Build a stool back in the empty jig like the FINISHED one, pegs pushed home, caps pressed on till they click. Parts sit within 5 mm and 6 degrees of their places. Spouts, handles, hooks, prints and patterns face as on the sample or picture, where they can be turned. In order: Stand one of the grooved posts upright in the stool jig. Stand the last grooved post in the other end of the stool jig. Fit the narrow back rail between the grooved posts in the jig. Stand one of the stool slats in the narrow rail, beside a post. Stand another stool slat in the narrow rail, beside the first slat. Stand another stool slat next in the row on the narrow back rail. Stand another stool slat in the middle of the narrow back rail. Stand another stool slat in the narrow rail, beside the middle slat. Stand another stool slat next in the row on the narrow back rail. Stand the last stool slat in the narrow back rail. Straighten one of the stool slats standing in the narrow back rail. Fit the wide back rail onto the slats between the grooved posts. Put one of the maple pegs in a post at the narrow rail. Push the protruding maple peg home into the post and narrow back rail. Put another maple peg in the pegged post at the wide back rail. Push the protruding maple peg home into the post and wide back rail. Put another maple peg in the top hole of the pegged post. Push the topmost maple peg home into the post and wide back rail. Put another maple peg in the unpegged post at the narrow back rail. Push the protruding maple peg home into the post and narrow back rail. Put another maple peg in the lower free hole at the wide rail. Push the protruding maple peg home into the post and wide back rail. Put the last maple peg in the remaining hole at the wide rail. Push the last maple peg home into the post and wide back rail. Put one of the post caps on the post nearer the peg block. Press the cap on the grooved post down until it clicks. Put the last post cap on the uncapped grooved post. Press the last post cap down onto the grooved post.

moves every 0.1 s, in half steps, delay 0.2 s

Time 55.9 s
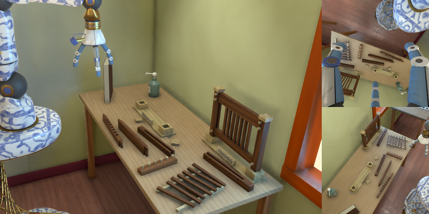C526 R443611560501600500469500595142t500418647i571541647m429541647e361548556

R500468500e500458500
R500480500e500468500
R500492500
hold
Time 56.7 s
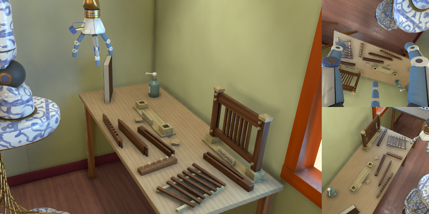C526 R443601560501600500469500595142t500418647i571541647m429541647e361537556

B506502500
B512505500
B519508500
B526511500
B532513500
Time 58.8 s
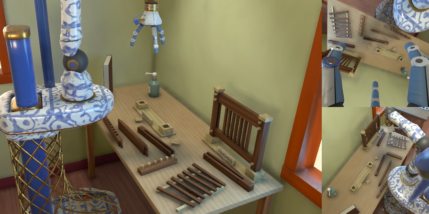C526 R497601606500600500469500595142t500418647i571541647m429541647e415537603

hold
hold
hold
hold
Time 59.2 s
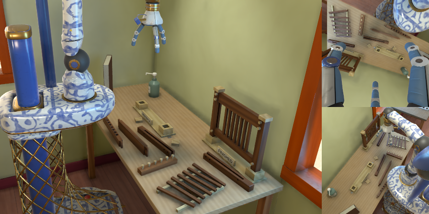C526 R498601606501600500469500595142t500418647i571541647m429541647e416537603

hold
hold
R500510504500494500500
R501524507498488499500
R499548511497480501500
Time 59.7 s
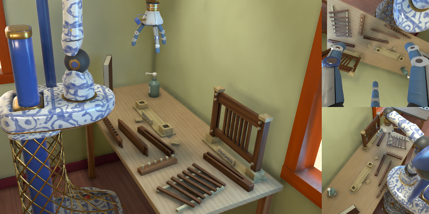C526 R498601607501600500469500595142t500418647i571541647m429541647e416537603

R496570513497472501500t500503500i498499500m502499500
R495584515496468500500t500508500i493496500m507496500
R495588515496466500500t500512500i490494500m510494500
R497592514496464500500t500511500i491495500m509495500
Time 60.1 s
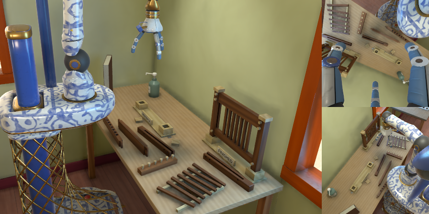C526 R497611609500600499455501589142t500419647i570541647m430541647e417537604

R498592513495464497500t500508500i491495500m509495500
R500590509493466496500t500506500i491495500m509495500
R504590506491466496500t500505500i491495500m509495500
R507592504491466496500t500505500i491495500m509495500
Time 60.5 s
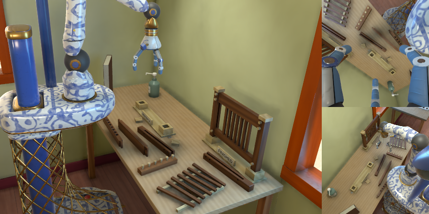C526 R497632612501600495433505574121t500432647i559534647m441534647e422537604

R508590502492466494500t500506500i491495500m509495500
R509588500490466493500t500507500i491495500m509495500
R510586498489466495500t500508500i490494500m510494500
R512584499490466497500t500508500i490494500m510494500
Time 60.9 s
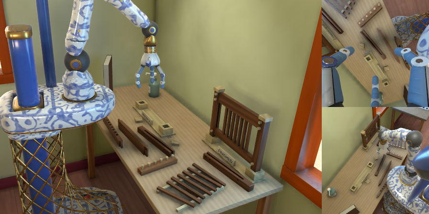C526 R498652613506599489416511554100t500438647i549528647m451528647e432539606

R509582500492466498500t500508500i490494500m510494500
R506576501493466501500t500508500i496497500m504497500
R505572503496466503500t500508500i496498500m504498500
R507568504498466504500t500511500
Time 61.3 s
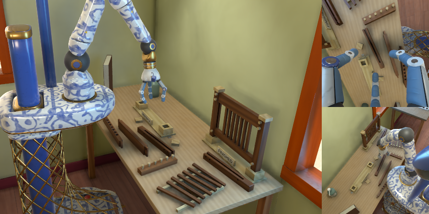C526 R501671612511598484406516529077t500448647i538522647m462522647e447544610

R505564503499466506500t500509498i486492496m514492496
R503560504501466507500t500502500i499499500m501499500
R502556505503466508500t500503499i498499499m502499499
R502552505504466509500t500500501i506503501m494503501
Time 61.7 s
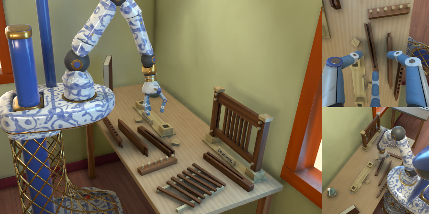C526 R502686613511598485401512503061t500459647i532519647m468519647e461551613

R502550505506466510500
R502550505506466510500
R501550507507466508500
R501550507507468508500
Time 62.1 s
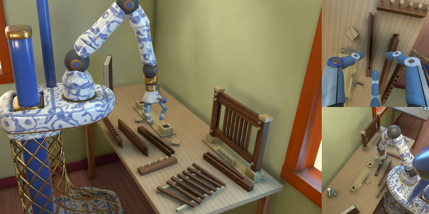C526 R502699615507599490403505477060t500461647i532518646m468518646e472560612

R500552504507468508500
R500550504508470506500
R500544504509476504500
R500534504505484503500
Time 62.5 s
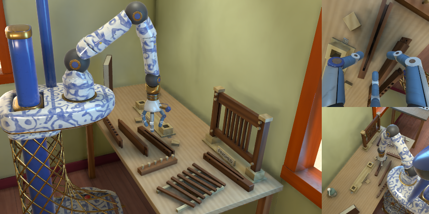C526 R502710616502600496411500454062t500461647i533519646m467519646e481569607

R500526500502492501500e516524495
R500514500e508514497
Re502504501
hold
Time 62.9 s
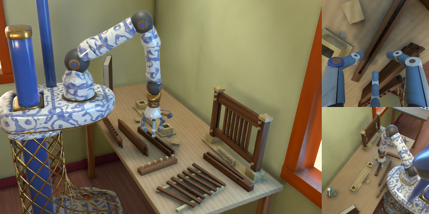C526 R502719617500600500418500442062t500461647i533519646m467519646e487577604

hold
hold
R504512497
R506524496
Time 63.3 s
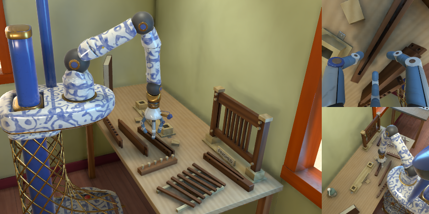C526 R502719617500600500418500442062t500461647i533519646m467519646e487577604

R506532496
R503536499
R500532500
R500524500
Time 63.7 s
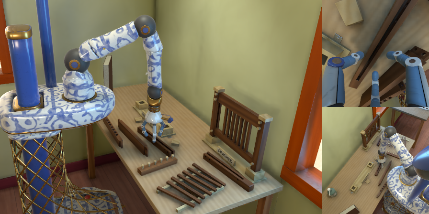C526 R503725616500600500418500442062t500461647i533519646m467519646e489581605

R500514500
hold
R500500500
Rt500504499i498499500m502499500
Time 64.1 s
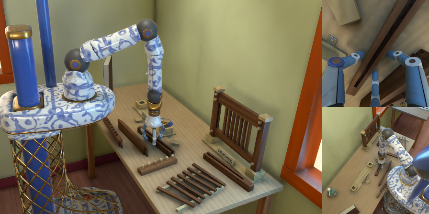C526 R503729616500600500418500442062t500461647i533519646m467519646e492586610

Rt500509499i493496500m507496500
Rt500512499i490495500m510495500
Rt500511500i490495500m510495500
Rt500498500i490495500m510494500
Rt500502499i497498499m503498499
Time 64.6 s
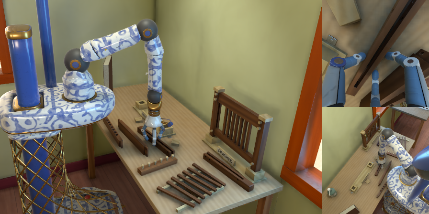C526 R503729616500600500418500442050t500467646i529516646m471516646e492586610

Rt500511495i489492494m511492494
Rt500522491i483488489m517489489
Rt500524490i481486488m519487488
Rt500524490i486486491m514486491
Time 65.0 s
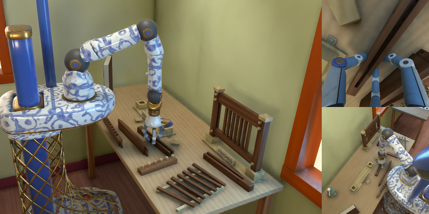C526 R503729616500600500418500442037t500469646i521513646m479513646e492586610

Rt500525489i493486495m506486495
Rt500523491i497485496m503485497
Rt500522491i489487492m510487492
R500496500
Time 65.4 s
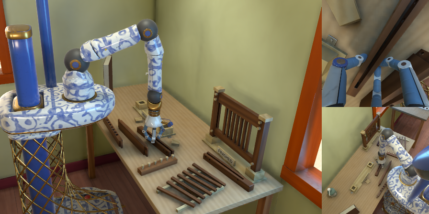C526 R503729616500600500418500442024t500471646i510512641m490512641e492586610

R500484500
R500468500
R501450503495502497500i493488494m508488494
R504436509487502494500
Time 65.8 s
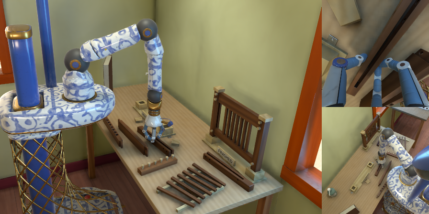C526 R503728617500600500418500442022t500471646i507512640m492512640e491585609

R506426514479502489500
R508424520471504486500
R511428523469506482500e435452599
R513432524467506481500e434466592
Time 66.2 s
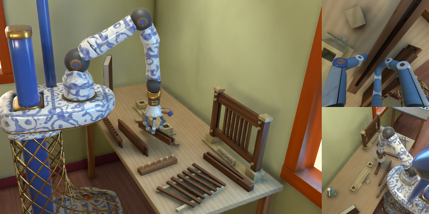C526 R504715618505599491418499443022t500471646i507512641m493512641e484573615

R513438524468506479500e441478578
R513444524468506479500i494487494m507487493
R514448525469506478500
R514452525469506478500
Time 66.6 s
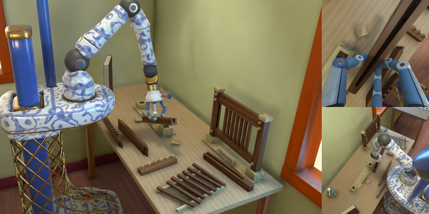C526 R507700622517593468415498448022t500471646i507512641m493512641e470565633

R514456525469504478500
R513460524469504478500
R513466524470504476500
R511470523470504476500
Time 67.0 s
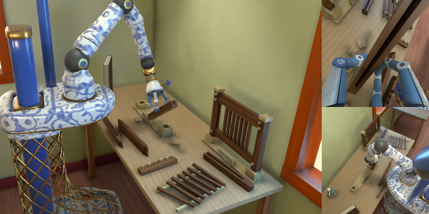C526 R510689627529579447412500452022t500471646i507512641m493512641e462565645

R509476522469502478500
R510482521469502478500
R510490521470500476500
R506496519471500477500
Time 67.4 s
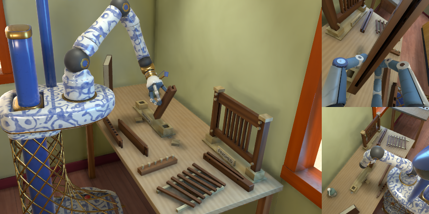C526 R513682631539559429411504454022t500471646i507512641m493512641e458572657

R505500518471500477500
R505504516470500479500t500523491i494486494m507486493
R505508516472500479500
R504510513478500482500
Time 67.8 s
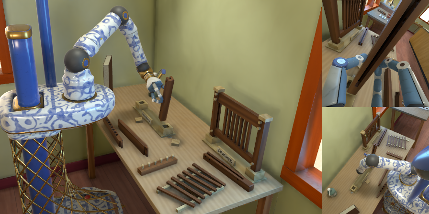C526 R515680635546534418412508453022t500471646i507512641m493512641e455585668

R503514508486498488500
R501518503492498494500
R502512501
R500504500
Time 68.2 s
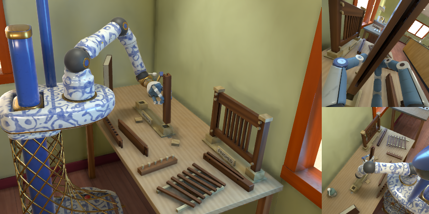C526 R516682638549514414413511452022t500471646i507512641m493512641e454599675

hold
hold
Ri495485493m506486493
hold
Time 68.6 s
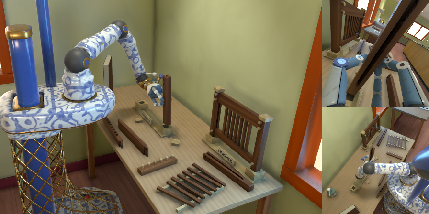C526 R516683638550512414413511451022t500471646i507512641m493512641e454602676

hold
R496508504503500499500
R491516509507500499500
R494518508
R496516503
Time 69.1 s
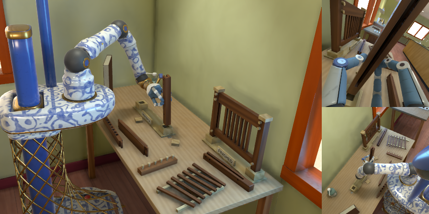C526 R515684639550513414413512451022t500471646i507512641m493512641e454602676

R498510495
R498504490i496485494m506485494
R496500489
R496500494
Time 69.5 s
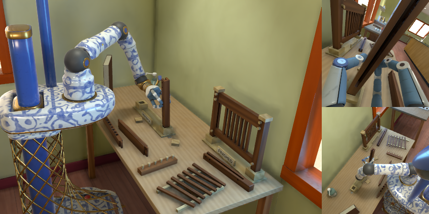C526 R514688639550515415413513452022t500471646i507512641m493512641e454604676

R500502500497502501500
R502506505495502502500
R506514519487500504500
R508516529481500506500
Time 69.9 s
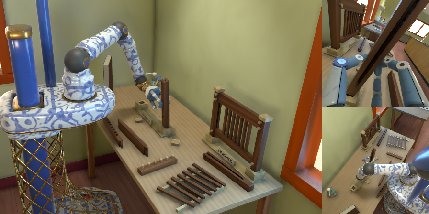C526 R514688638549514414413513452022t500470646i507512641m493511641e454604676

R507512521487500504500
R504504506
hold
hold
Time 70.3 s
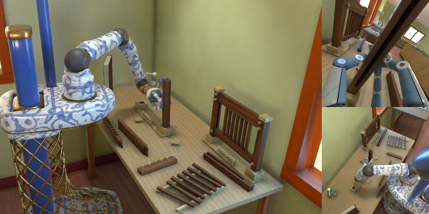C526 R516691643549508413413505452022t500470646i507511641m493511641e455613677

hold
R500504504496500500500
R503510508492500503500
R504514511489500504500t500524490i497485495m505485494
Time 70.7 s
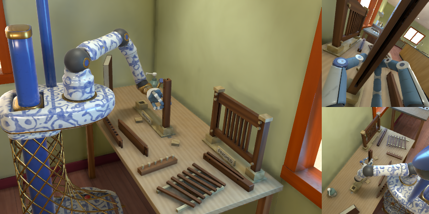C526 R516691643549507413413505451022t500470646i507511641m493511641e455613677

R504516511490500502500
R501518507493500501500
R499518502
R500512500
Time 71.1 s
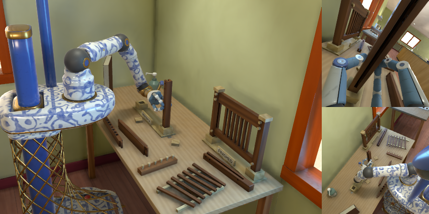C526 R516694645549502413413499451022t500470646i507511641m493511641e455620678

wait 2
Rt500519493i495492496m506493495
Rt500506498i499496499m501496499
Rt500499500i501500500m499500500
Rt500498500i501500500m499500500
